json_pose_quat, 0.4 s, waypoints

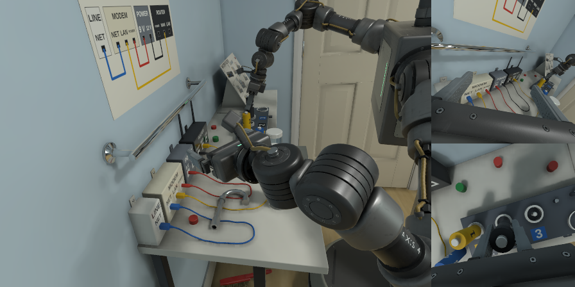R 607 -178 127, 32 5 -95, 14 -99 0, 33. L 467 458 274, 79 -59 -14, -58 -81 12, 110. Camera 239 904 528, 41 -79 -45, -91 -41 -10
{"right": {"position": [0.607, -0.178, 0.127], "rotation": [0.012, -0.984, -0.069, -0.163], "gripper": 0.033}, "left": {"position": [0.467, 0.458, 0.274], "rotation": [0.243, 0.730, -0.196, 0.609], "gripper": 0.110}}

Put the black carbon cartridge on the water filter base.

{"right": {"position": [0.613, -0.172, 0.115], "rotation": [0.014, -0.983, -0.080, -0.164], "gripper": 0.026}, "left": {"rotation": [0.243, 0.729, -0.196, 0.609]}}
